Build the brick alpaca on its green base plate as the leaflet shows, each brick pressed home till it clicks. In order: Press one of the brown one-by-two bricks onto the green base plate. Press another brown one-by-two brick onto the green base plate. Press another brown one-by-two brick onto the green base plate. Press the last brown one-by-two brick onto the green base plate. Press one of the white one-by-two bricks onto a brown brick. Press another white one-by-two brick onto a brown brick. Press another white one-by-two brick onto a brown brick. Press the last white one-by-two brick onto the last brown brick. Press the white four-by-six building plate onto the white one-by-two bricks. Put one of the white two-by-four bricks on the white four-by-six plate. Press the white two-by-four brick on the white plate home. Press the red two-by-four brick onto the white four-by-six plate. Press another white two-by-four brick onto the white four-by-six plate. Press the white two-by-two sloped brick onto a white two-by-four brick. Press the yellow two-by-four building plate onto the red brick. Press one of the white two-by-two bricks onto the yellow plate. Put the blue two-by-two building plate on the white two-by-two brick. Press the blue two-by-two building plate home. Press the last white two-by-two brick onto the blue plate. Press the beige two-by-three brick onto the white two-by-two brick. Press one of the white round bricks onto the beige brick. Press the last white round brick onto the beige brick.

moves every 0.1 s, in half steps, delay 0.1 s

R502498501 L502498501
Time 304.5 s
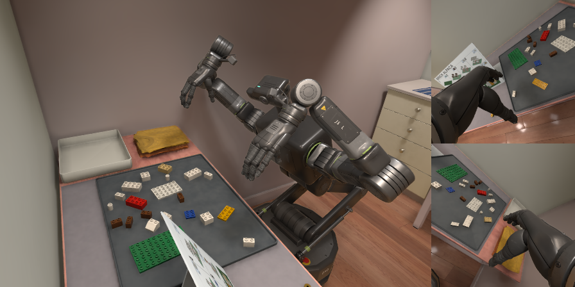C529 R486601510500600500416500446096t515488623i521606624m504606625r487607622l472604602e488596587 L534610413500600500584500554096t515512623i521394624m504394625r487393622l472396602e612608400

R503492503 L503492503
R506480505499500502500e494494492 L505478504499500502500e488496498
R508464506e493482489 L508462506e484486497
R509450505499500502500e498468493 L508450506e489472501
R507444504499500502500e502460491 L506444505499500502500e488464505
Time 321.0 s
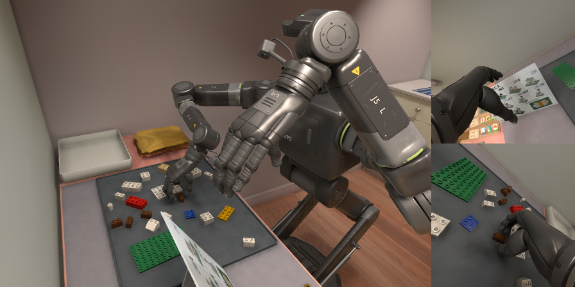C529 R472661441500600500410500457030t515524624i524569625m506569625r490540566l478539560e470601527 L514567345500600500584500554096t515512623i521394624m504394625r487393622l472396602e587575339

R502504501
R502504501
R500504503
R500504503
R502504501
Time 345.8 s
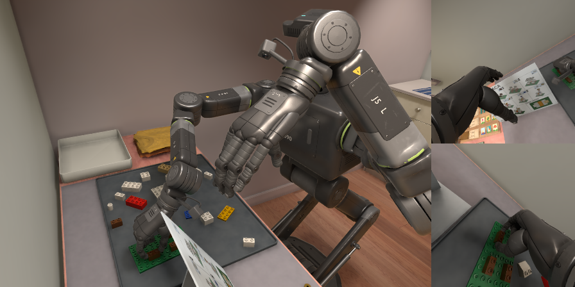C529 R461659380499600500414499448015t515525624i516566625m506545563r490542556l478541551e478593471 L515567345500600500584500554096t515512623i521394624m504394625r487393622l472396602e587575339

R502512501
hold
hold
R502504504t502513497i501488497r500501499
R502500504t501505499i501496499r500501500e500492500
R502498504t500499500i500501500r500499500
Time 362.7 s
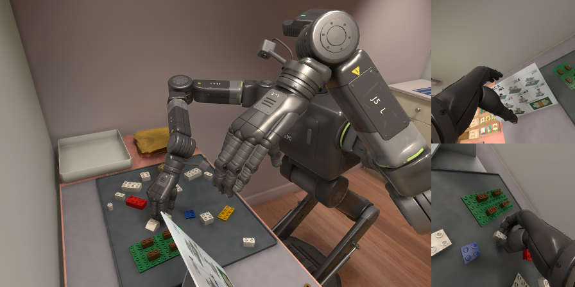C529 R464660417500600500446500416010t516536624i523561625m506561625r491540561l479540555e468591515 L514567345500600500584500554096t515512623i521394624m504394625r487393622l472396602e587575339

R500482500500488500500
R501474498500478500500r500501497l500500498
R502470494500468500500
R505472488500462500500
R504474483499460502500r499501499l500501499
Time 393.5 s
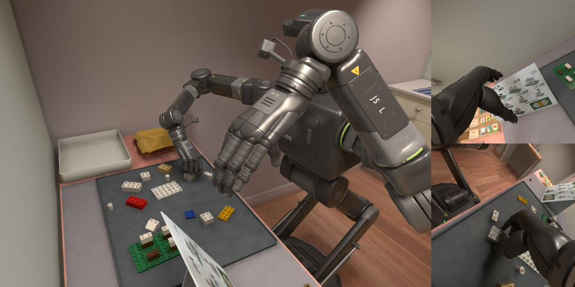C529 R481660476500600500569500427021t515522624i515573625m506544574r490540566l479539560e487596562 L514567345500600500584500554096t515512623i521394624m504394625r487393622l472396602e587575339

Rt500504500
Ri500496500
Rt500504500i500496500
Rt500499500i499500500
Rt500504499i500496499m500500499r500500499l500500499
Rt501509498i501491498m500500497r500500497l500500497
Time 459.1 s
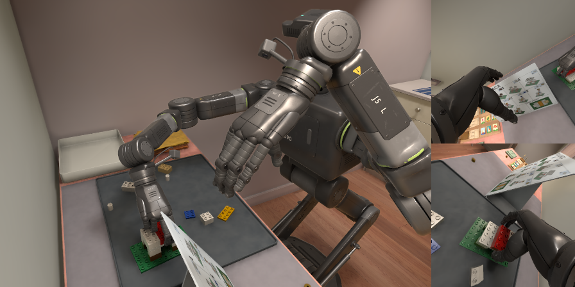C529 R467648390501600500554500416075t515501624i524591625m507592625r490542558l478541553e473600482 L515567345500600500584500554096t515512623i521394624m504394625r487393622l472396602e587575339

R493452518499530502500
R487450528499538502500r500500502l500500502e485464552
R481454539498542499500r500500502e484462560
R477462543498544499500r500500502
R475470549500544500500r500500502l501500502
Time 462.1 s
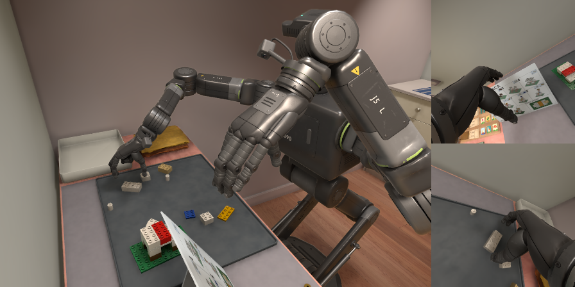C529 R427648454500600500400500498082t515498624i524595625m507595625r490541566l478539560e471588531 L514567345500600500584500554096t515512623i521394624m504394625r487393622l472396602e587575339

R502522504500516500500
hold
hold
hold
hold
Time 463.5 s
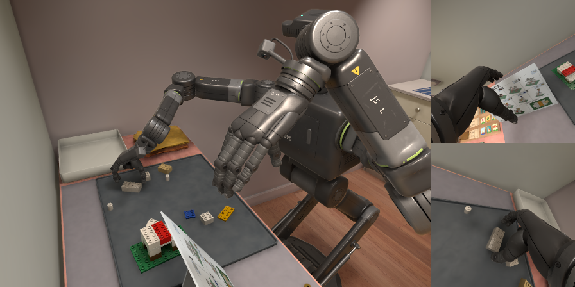C529 R427655454500600500401500511076t515501624i524592625m507592625r490541566l478539560e470591529 L514567345500600500584500554096t515512623i521394624m504394625r487393622l472396602e587575339

R502524501t500506500i500495500m500495500
R502518501t500506500i500495500m500495500
R502510501t500506500i500495500m500495500e500498497
Rt500505500i500495500m500495500
Rt500501500i500499500m500500501
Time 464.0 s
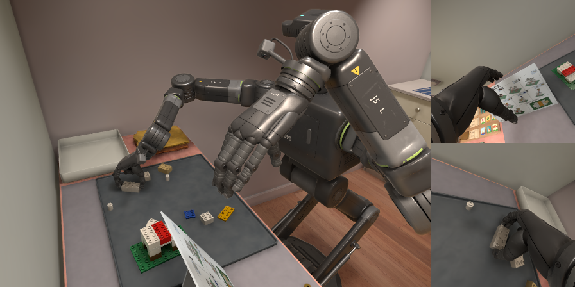C529 R427660454500600500401500511061t515509624i524586625m506585625r490541566l478539560e470593528 L514567345500600500584500554096t515512623i521394624m504394625r487393622l472396602e587575339

Rt501513500i499495500m500495500r500500499l501500499
Rt502525497i499489499m500489498r500500497l501500497
Rt502534494i499484499m499484497
Rr500500497
Rt502533493i499482498m499483496r500500497l501501497
hold
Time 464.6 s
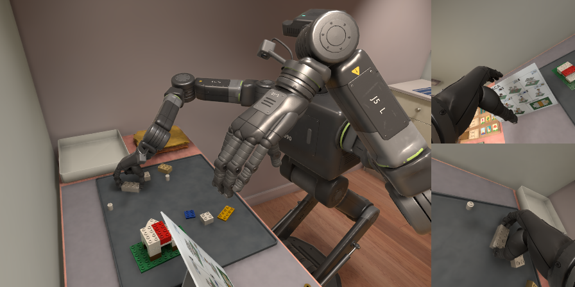C529 R427660454500600500401500511058t515512624i524584625m506584625r490540563l479539557e470592527 L514567345500600500584500554096t515512623i521394624m504394625r487393622l472396602e587575339

Rr500500497
Ri499483498r500501497l500500498
hold
R503490500500494500500r500501497l500500498
R504474498502486501500
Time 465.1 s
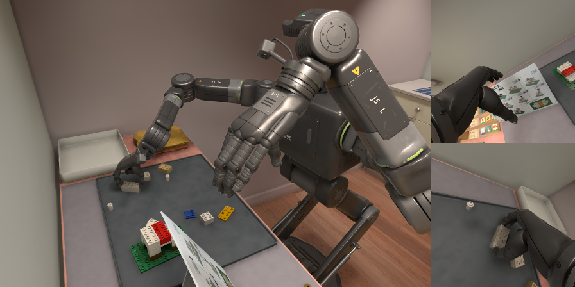C529 R427660454500600500401500511057t515511624i524584625m506584625r490541558l479540553e470592527 L514567345500600500584500554096t515512623i521394624m504394625r487393622l472396602e587575339

R506458492500476500500
R514452483500466500500r500501499l500501499
R521454475500460500500
R526458469500456500500
R527464468500458500500
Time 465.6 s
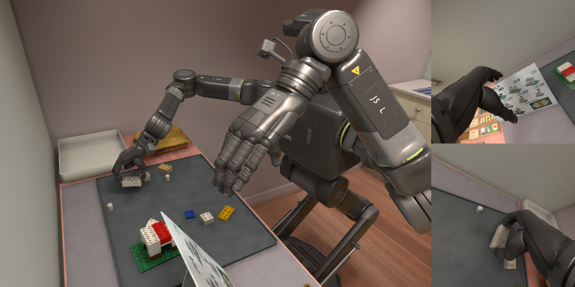C529 R430651451500600500401500485057t515511624i524584625m506584625r490542557l478541551e471589531 L514567345500600500584500554096t515512623i521394624m504394625r487393622l472396602e587575339

R529468465499458502500r499501499l500501499e502484504
R531472460499458502500
R532476459498458499500
R533478457498458499500
R532478459500458500500
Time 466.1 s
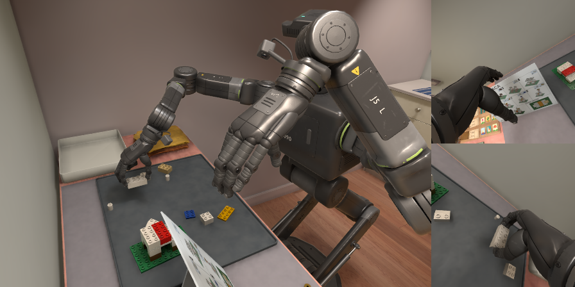C529 R437644441500600500413500450057t515511624i524584625m506584625r490543556l478542551e471586532 L514567345500600500584500554096t515512623i521394624m504394625r487393622l472396602e587575339

R535480459500458500500
R533482457500458500500
R533484457498458499500
R533484457498458499500e495494478
R535486459500458500500e495494478
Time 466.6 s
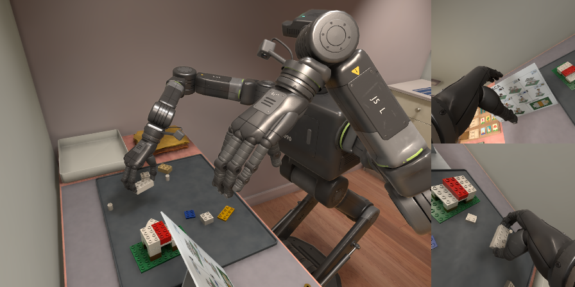C529 R446640429501600500440500420057t515511624i524584625m506584625r490543556l478542550e470585528 L514567345500600500584500554096t515512623i521394624m504394625r487393622l472396602e587575339

R535488459499458502500e495494472
R535490459498458499500
R533490457498458499500
R533492457500458500500
R534492456500458500500
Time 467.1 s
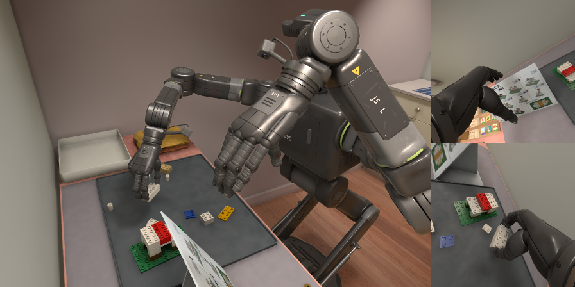C529 R454638420501600500469500405057t515511624i524584625m506584625r490543556l478542550e469584522 L514567345500600500584500554096t515512623i521394624m504394625r487393622l472396602e587575339

R536494457500458500500
R535494459500458500500
R533496457499458502500
R534498456498458499500
R534500456498458499500
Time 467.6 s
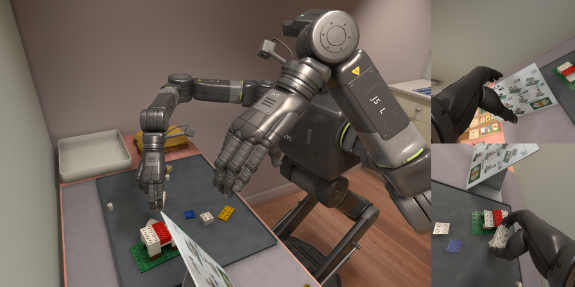C529 R463637407501600500508500400057t515511624i524584625m506584625r490543556l478542550e468588509 L514567345500600500584500554096t515512623i521394624m504394625r487393622l472396602e587575339

R536502457500458500500e502514442
R535506459499458502500e504512439
R533510460500458500500
R529520465500460500500
R523528472500462500500
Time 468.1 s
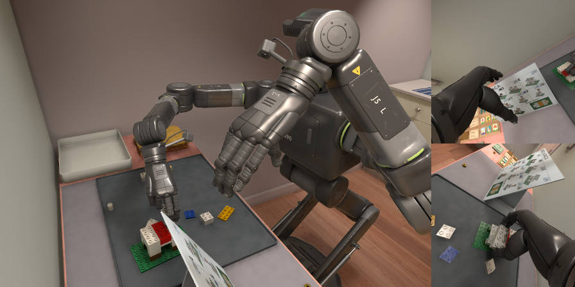C529 R472639397501600500543500410057t515511624i524584625m506584625r490543556l478542550e469592494 L514567345500600500584500554096t515512623i521394624m504394625r487393622l472396602e587574339

R514530483500472500500
R505520494
R502512501499496502500
hold
R502502504
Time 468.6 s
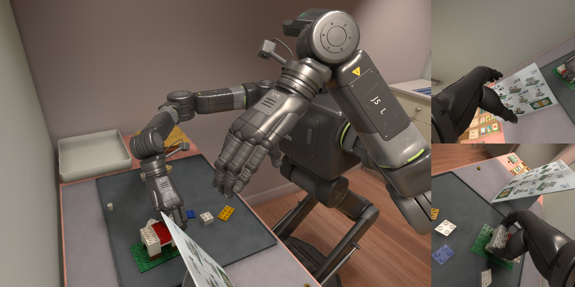C529 R474645394501600500555500416057t515511624i524584625m506584625r490543556l478542550e471596489 L514567345500600500584500554096t515512623i521394624m504394625r487393622l472396602e587574339

R500500503
hold
hold
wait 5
R502498504
hold
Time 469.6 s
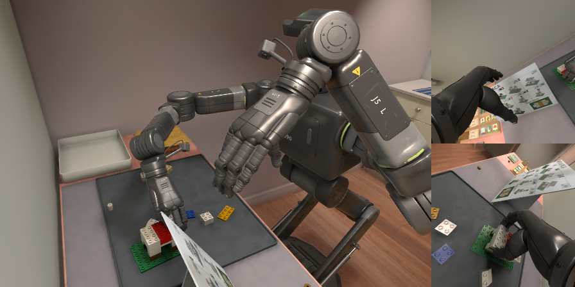C529 R473645395501600500554500416057t515511624i524584625m506584625r490543556l478542550e471597489 L514568345500600500584500554096t515512623i521394624m504394625r487393622l472396602e587574339

hold
hold
R497498500501500498500
R496500499503500497500
R496502499
R499504502
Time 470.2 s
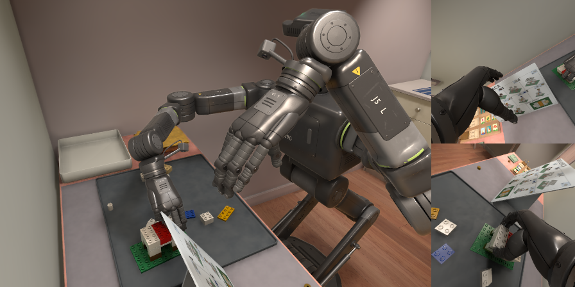C529 R473646394502600502555500416057t515511624i524584625m506584625r490543556l478542550e471597488 L514568345500600500584500554096t515512623i521394624m504394625r487393622l472396602e587574339

R500504503
R500504503
R500504503
R500506503t501533493m500484497
R500510503
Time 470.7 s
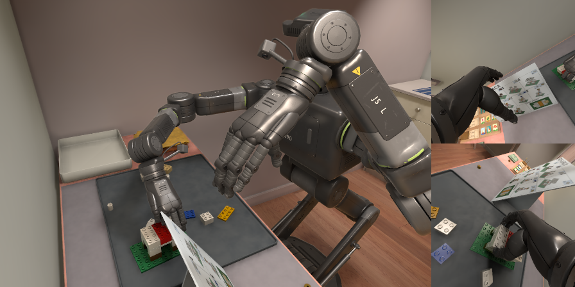C529 R473647394502600501554500416057t515511624i524584625m506584625r490543556l478542550e471598488 L514567345500600500584500554096t515512623i521394624m504394625r487393622l472396602e587574339

R500514503
R500520503
R500524503
R500528503
R500532503t502534493
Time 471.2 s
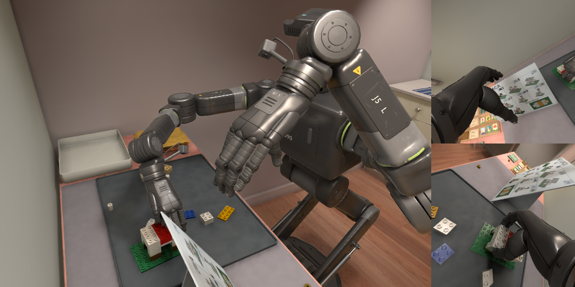C529 R473648394502600501554500416057t515511624i524583625m507584625r490543556l478542550e471599488 L515567345500600500584500554096t515512623i521394624m504394625r487393622l472396602e587575339

R500532503
R502536504
hold
hold
hold
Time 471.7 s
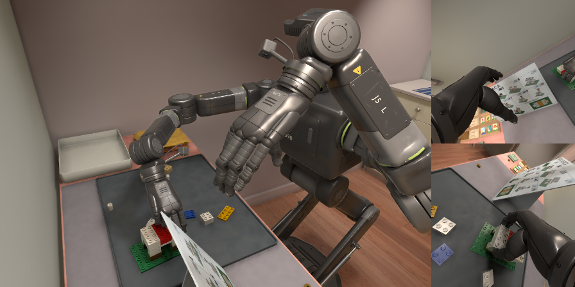C529 R473648394502600500554499416057t515510624i524583625m507583624r490543556l478542550e471599488 L515567345500600500584500554096t515512623i521394624m504394625r487393622l472396602e587575339

R499524504t501518498i499492500m500492499e498502499
R501516506t500501500i500500501m500499500
R501506506t500499500i500501500m500501500
R501494506t500498500i500501500m500501500
Rt500498500i500501499m500502500
R502490504t500498500i500502500m500502500
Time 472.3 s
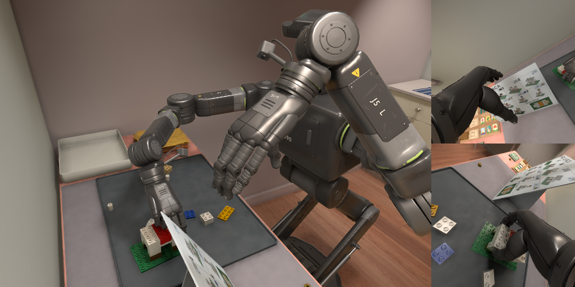C529 R473649394502600502554500416062t515508624i524585625m507585624r490543556l478542550e471598488 L514568344500600500584500554096t515512623i521394624m504394625r487393622l472396602e587575339

Rt500494500i500506500m500506501r500499504l500499503
Rt500496500i500505500
Ri500503500m499503501r500498507l501498506
Rr500500504l501499503
Rr500501504
